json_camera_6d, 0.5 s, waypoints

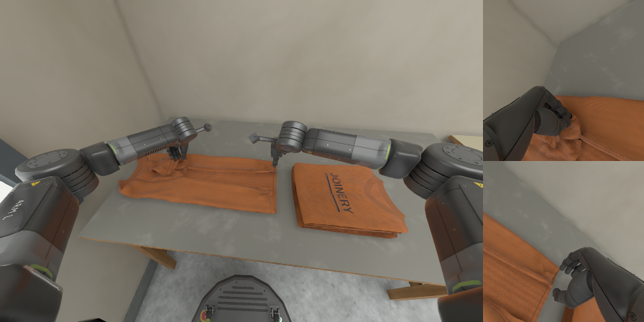R 132 -7 651, 0 69 73, 11 -72 68, 39, tips 15 20 124, 21 74 125, 4 74 125, -13 73 121, -27 76 109. L -268 -23 732, -11 74 66, 62 57 -53, 0, tips 16 -39 125, 21 -51 126, 3 -44 124, -13 -47 122, -28 -49 110. Base. Head 2 44. Camera 577, 0 -69 -73
{"right": {"position": [0.132, -0.007, 0.651], "rotation": [-0.994, -0.078, 0.075, 0.108, -0.722, 0.683], "gripper": 0.039, "thumb": [0.015, 0.020, 0.124], "index": [0.021, 0.074, 0.125], "middle": [0.004, 0.074, 0.125], "ring": [-0.013, 0.073, 0.121], "little": [-0.027, 0.076, 0.109]}, "left": {"position": [-0.268, -0.023, 0.732], "rotation": [0.775, -0.354, 0.523, 0.622, 0.572, -0.535], "gripper": 0.000, "thumb": [0.016, -0.039, 0.125], "index": [0.021, -0.051, 0.126], "middle": [0.003, -0.044, 0.124], "ring": [-0.013, -0.047, 0.122], "little": [-0.028, -0.049, 0.110]}, "base": [0.000, 0.000, 0.000], "head": [0.035, 0.768]}

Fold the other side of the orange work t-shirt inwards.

{"right": {"position": [0.132, -0.007, 0.651], "rotation": [-0.994, -0.079, 0.077, 0.110, -0.714, 0.692], "gripper": 0.038, "thumb": [0.015, 0.020, 0.124], "index": [0.021, 0.074, 0.125], "middle": [0.004, 0.073, 0.125], "ring": [-0.012, 0.073, 0.121], "little": [-0.027, 0.076, 0.109]}, "left": {"position": [-0.269, -0.003, 0.697], "rotation": [0.863, -0.263, 0.431, 0.491, 0.636, -0.595], "gripper": 0.000, "thumb": [0.019, -0.070, 0.110], "index": [0.019, -0.031, 0.117], "middle": [0.005, -0.039, 0.121], "ring": [-0.013, -0.047, 0.122], "little": [-0.028, -0.050, 0.110]}, "base": [0.000, 0.000, 0.000], "head": [0.032, 0.769]}
